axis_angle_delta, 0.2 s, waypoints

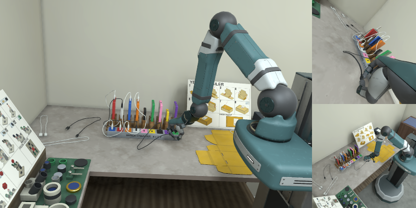R 296 -381 94, -4 -9 -99, 60 -80 5, 1, tips 18 34 107, 19 54 109, 7 45 62. Base. Camera 515 740 707, -9 -93 -37, -99 6 10

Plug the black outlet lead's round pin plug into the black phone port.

position: 0.0 0.0 -0.3; rotation: -0.62 0.40 0.68 1.9; gripper: 0.0; thumb: 0.0 1.2 -0.7; index: 0.2 -1.4 -1.0; middle: 0.0 0.0 0.0
base: 0.0 0.0 0.0
